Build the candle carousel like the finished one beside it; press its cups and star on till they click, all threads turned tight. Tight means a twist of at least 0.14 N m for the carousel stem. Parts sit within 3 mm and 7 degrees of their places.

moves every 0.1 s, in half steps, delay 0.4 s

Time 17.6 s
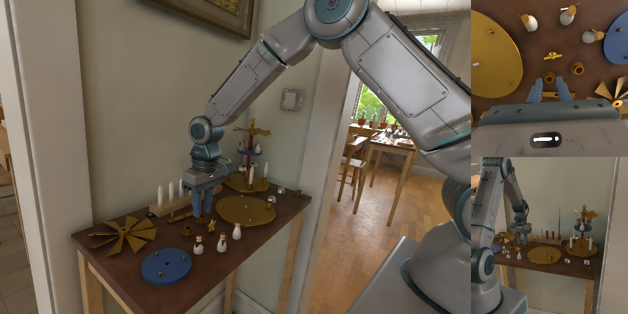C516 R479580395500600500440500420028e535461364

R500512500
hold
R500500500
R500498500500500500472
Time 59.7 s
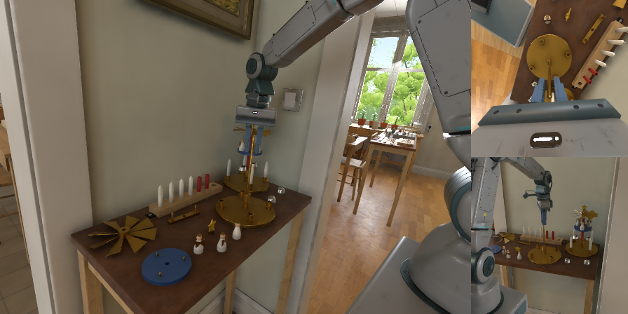C516 R510539418499600501400499504017e561442357

R500500500500382500500
R500500500500382500500
R500500500500382500500
R500500500500382500500
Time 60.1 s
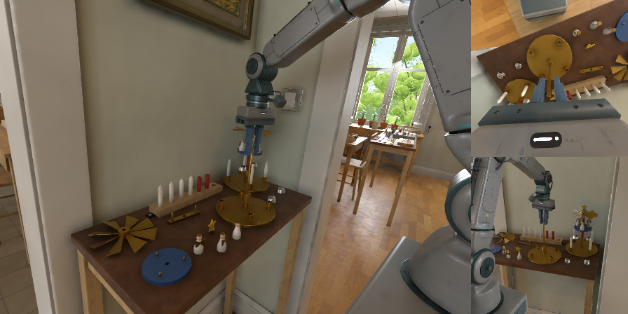C516 R510539418500600500429500429017e564442359

R500500500500382500500
R500500500500384500500
R500500500500384500500
R500500500500382500500
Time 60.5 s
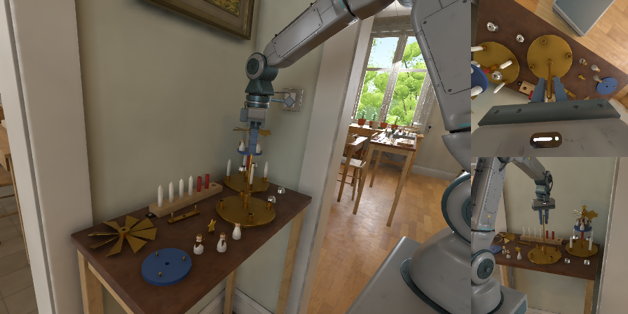C516 R510539418499600500504500400017e567442362

R501500502500382500500
R500500500500382500500
R500500500500382500500
R502500499500386500500
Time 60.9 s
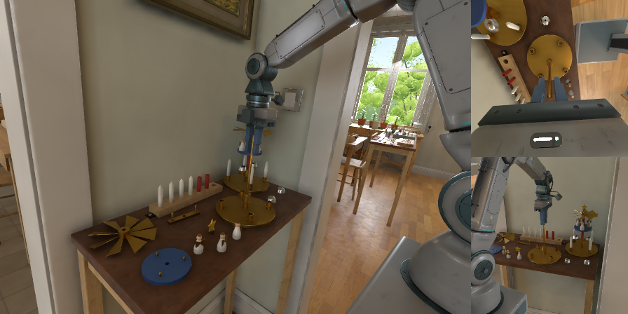C516 R510539418499600500569500428017e570442365

R500500500500400500500
R500500500500418500483
R500500500500452500500
R500500500500482500500
